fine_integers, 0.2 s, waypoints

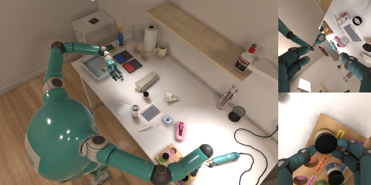R 469 -589 66, -14 -3 -99, -85 -50 14, 32, tips 0 -23 143, 12 31 147, -12 21 146. L 470 131 225, -10 -94 -31, 66 17 -73, 57, tips 0 37 145, 12 -37 146, -12 -37 147. Base. Camera 7 -601 1305, 38 42 -82, 77 -64 3
46892,-58881,6552,26352,-15124,-1654,3234,0,-2337,14329,1152,3131,14665,-1152,2082,14560,47021,13073,22464,8924,21234,-15996,5661,0,3711,14530,1151,-3656,14648,-1152,-3666,14662,0,0,0

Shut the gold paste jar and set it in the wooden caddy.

46912,-58933,6415,26373,-15118,-1678,3701,0,-2637,14329,1152,3431,14665,-1152,2382,14560,47474,9281,19249,13620,21116,-11058,5779,0,3800,14530,1151,-3690,14646,-1151,-3706,14660,3,-10,1
